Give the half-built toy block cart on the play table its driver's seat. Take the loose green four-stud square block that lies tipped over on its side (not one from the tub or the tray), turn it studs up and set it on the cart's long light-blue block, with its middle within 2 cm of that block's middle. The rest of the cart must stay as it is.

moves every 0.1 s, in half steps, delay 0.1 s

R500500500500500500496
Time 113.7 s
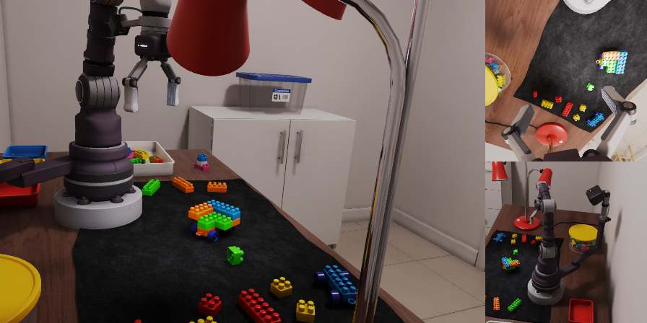C515 R468523400500600500539500592092e439477438

R508510501500502500500
R524526504500506500488
R545548507498522498500
R563568509498544496487
R575582512495570492500
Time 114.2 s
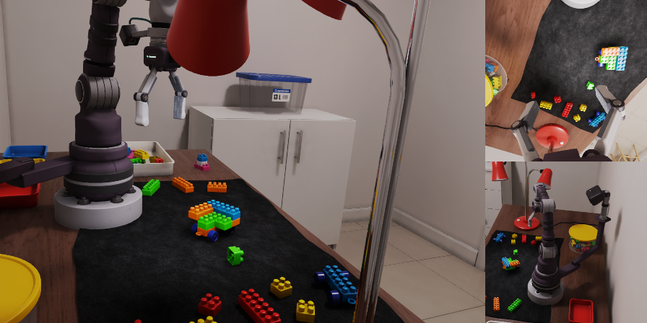C515 R473528400500600499544500590079e440477437

R579588514493592490486
R577588512489606491500
R573586512487612491487
R567582511487612493500
R561578511486612495489
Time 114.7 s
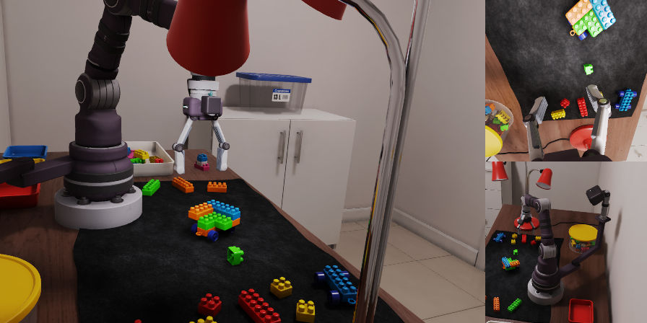C515 R488545403503600492590501543056e449481432

R557572510486614497500
R551568508486614499500
R547564506486614501500
R540560505486614503500
R534554503486612505500
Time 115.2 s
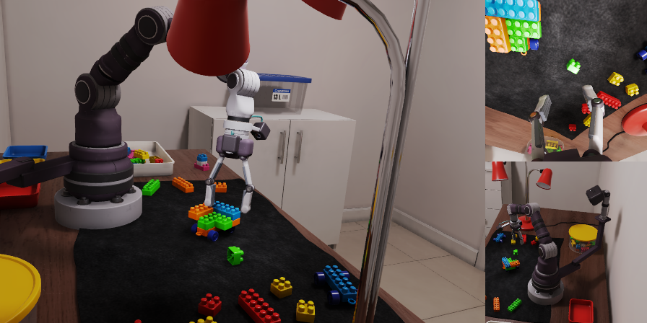C515 R499560404493598484594501466048e463492429

R528550504488608507500
R522548502490590507500
R516548503492566505500
R510538501494540502500
hold
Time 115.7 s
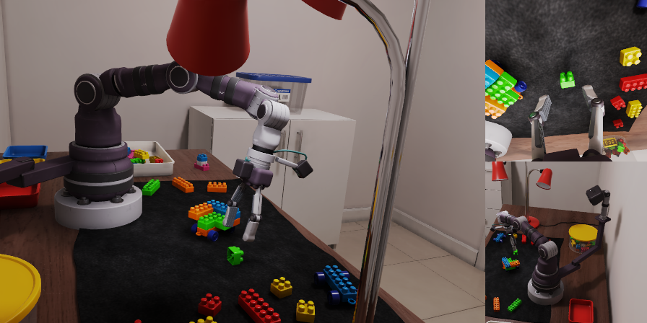C515 R504570405478597487554501416048e476512432

hold
R502502500
hold
hold
R502510498
R502522496500500500491
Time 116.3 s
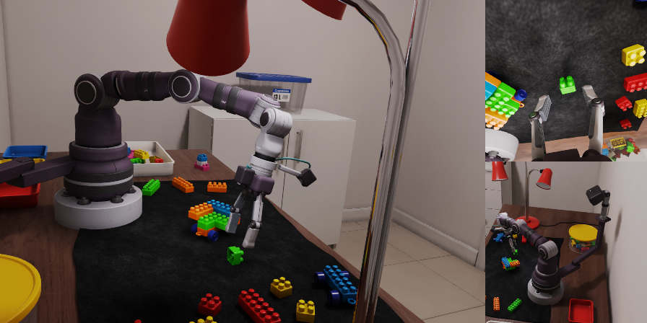C515 R504572405477597487549500413048e477516433

R500534496
R500538496500500500487
R500534498
R500526498
hold
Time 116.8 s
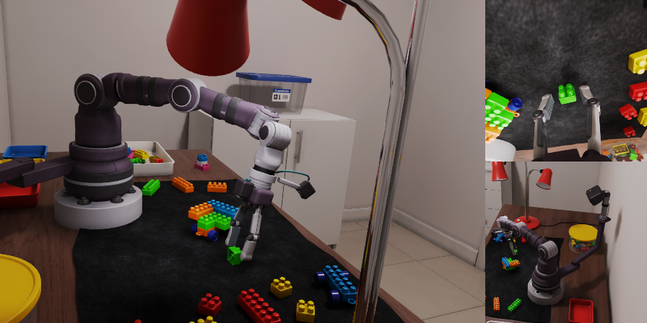C515 R504578404477596487549500413036e477521432

hold
R500502500
R500500500500500500465
hold
R500500500
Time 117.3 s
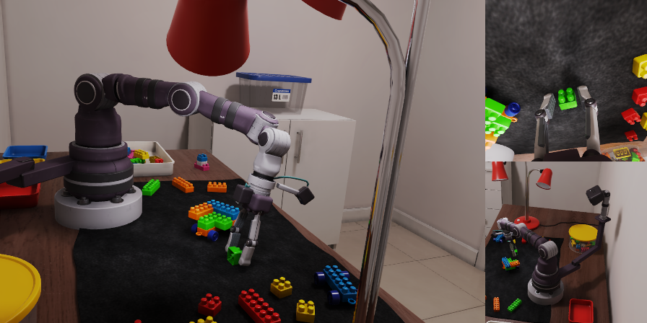C515 R504580404477596487549500413035e477522432

hold
hold
hold
hold
hold
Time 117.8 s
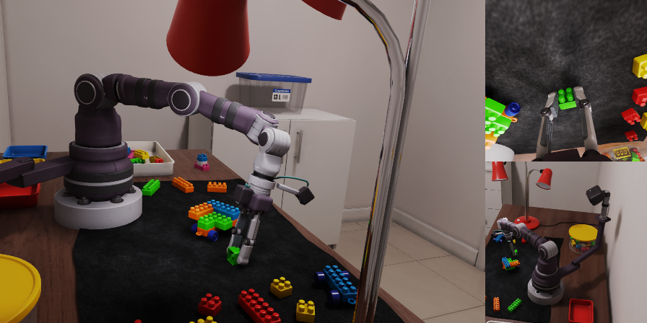C515 R504580404477596487549500413023e477522432

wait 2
R500480500
R498460502502500496500
R495446508511498485500
R489442515518492473500e452390452
R488446523525486462500e420382426
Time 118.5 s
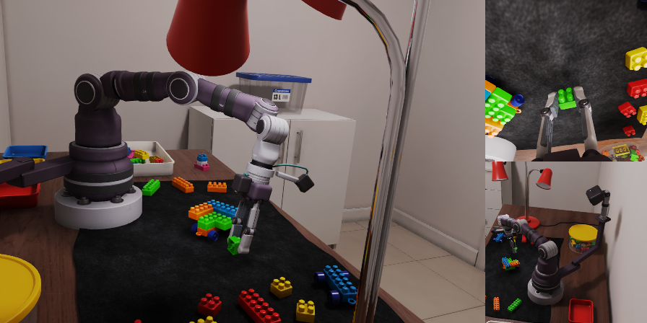C515 R504574405482598490549500413023e476516431

R486450527530482452500
R486460533534480445500
R487466539540480443500
R485474543542480443500
R484480547546480444500
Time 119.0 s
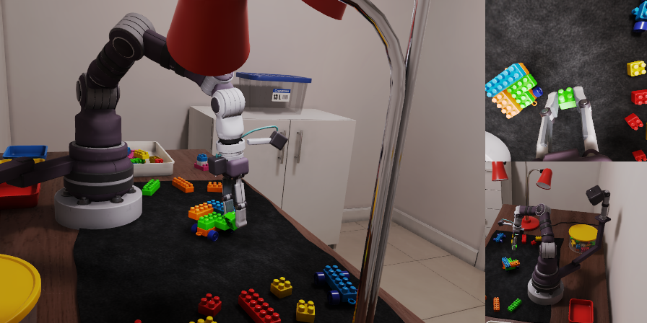C515 R501565410516598512560500420023e457498415

R482486550546480444500
R482490554548482446500e419524462
R484494555550482448500e435532469
R484498555552482450500e458536473
R484502553554480450500e474550474
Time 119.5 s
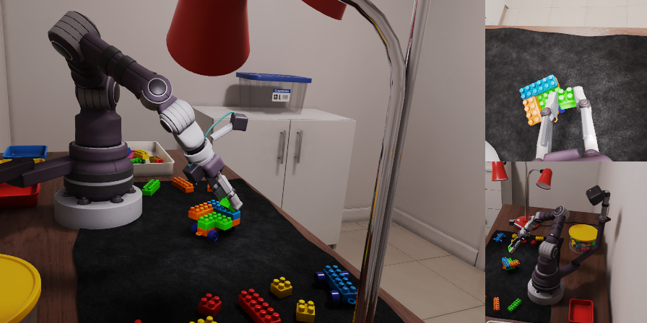C515 R498563420546577544570499428023e438499406

R484506551554480452500e486564471
R486510547553482456500e494580472
R487512541549484460500e502588476
R491516535540486467500e507580483
R492520531528490478500e511566491
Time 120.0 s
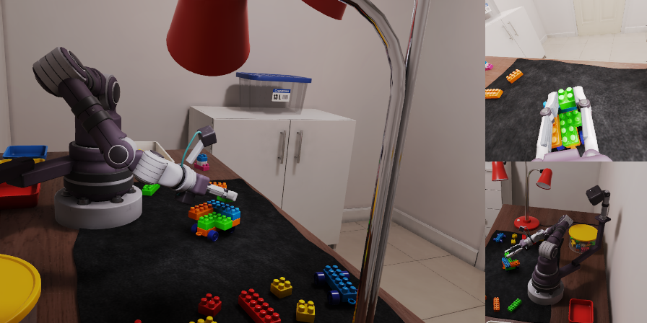C515 R495564430558538572578500438023e434512400

R494518523517494487500e510544495
hold
R498506506
hold
hold
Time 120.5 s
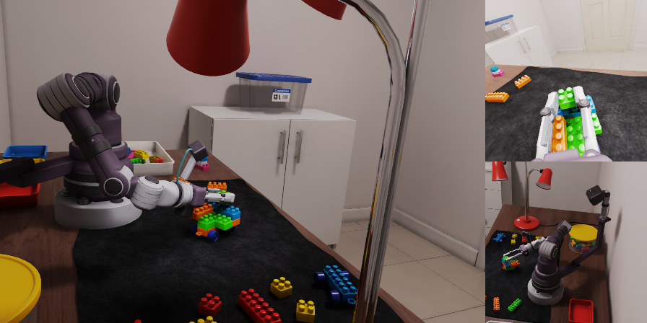C515 R494567434558525578580500440023e436521399

hold
R500504498
R500506498
R500508498
R500508500e512504501
R500508500e514502501
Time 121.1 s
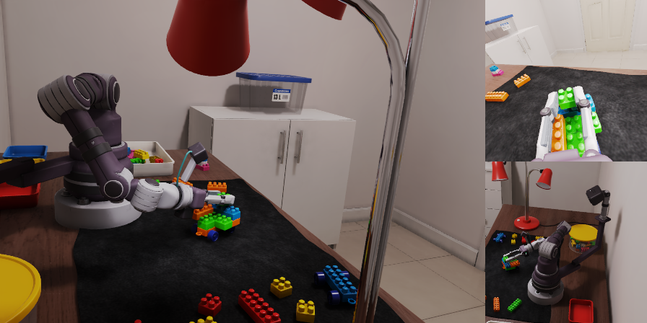C515 R494568433558525578580500440023e436522399

R500506500500500500513e514500501
hold
hold
hold
hold
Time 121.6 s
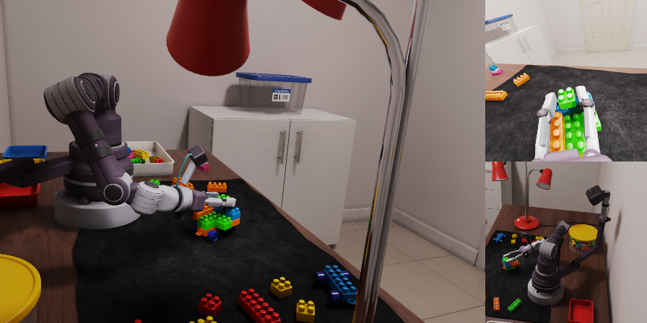C515 R494569433558525578580500440034e438522400

hold
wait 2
R498486498490498507500
R498474498479500516500e517426513
R498464498464500527500
R498462498451500536500
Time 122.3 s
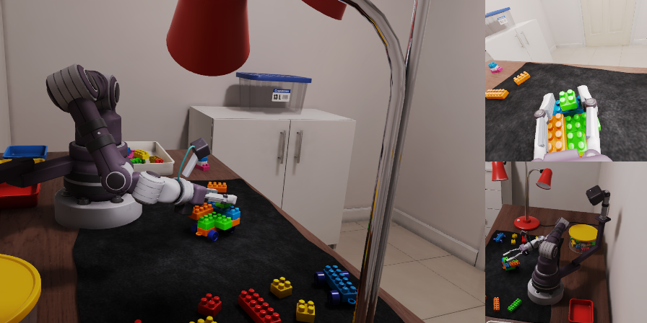C515 R494567433556533576581500441036e439518400

R500470500443500542500
R502482504437500545464
R504492506437500545500
R504496506437500545500
R504498506437500545500
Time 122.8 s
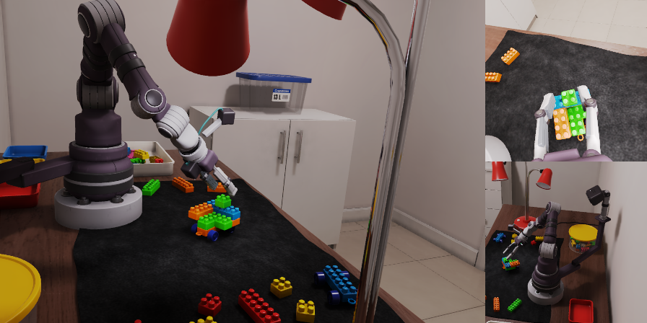C515 R494562434539575554581500441033e445492413

R504498506437500545500
R506500506437500545500
R506500506439500545500
R506502506447500538500
R504506506458500529500
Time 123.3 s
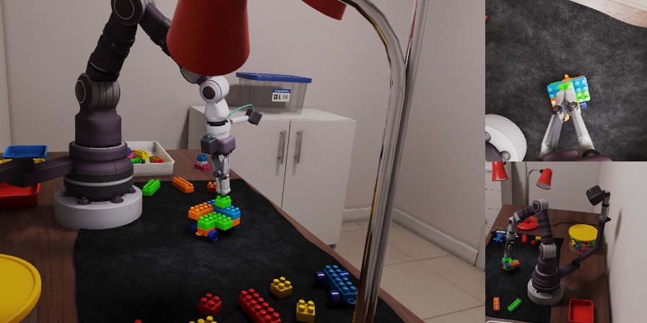C515 R495562435510598515581501441000e453484429

R502510504473500516500
R500512502
R500512500496500502500
R500512500
R500512500
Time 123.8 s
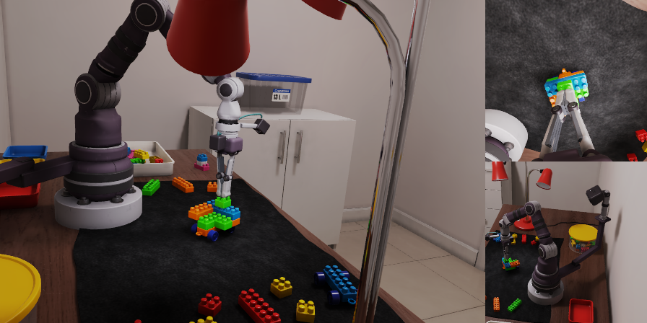C515 R496564436500600500581500441000e459486434

R500512500
R500510500
R500510500
hold
hold
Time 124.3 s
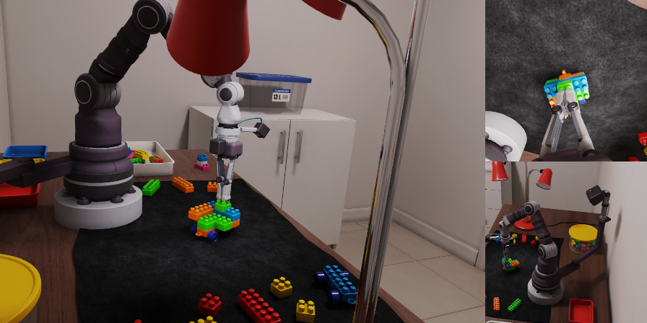C515 R496566436500600500581500441000e460487434

hold
R498494500
R498480500500500500540
R494458500500500500540
R492438503500500500540
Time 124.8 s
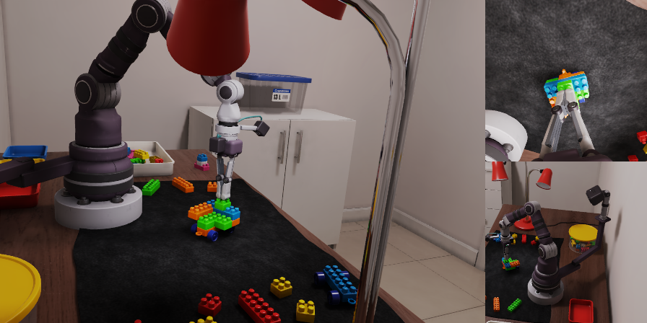C515 R495564436500600500581500441000e460487434

R484422503500500500540
R480416504500500500540
R476424504500500502540
R478438504500500502540
R484462503500500502533
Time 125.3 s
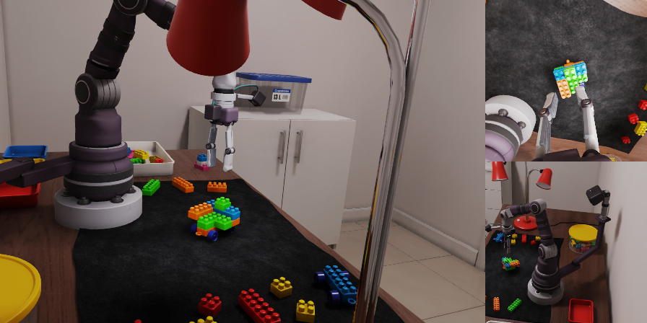C515 R492549436501600500581500441032e451480438

hold
R496494500
hold
hold
hold
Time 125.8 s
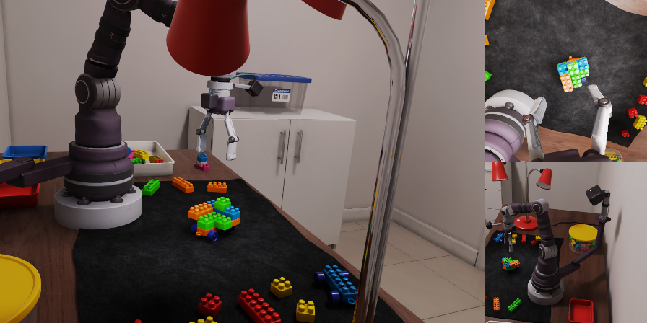C515 R491545437500600500581500441060e447479440

hold
hold
hold
hold
hold
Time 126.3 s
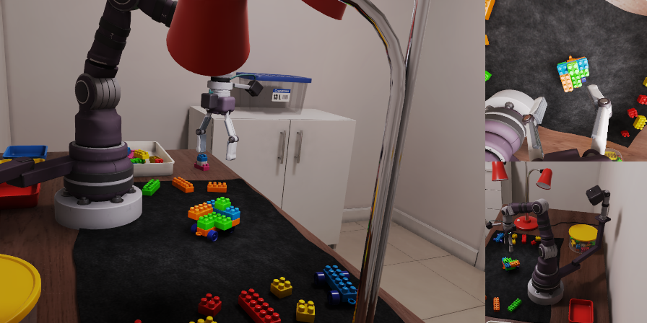C515 R490545437500600500581500441060e447479440

hold
hold
hold
hold
hold
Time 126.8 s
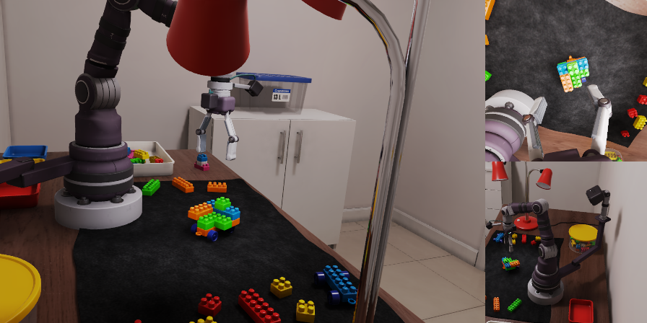C515 R491545437500600500581500441060e447479440

done
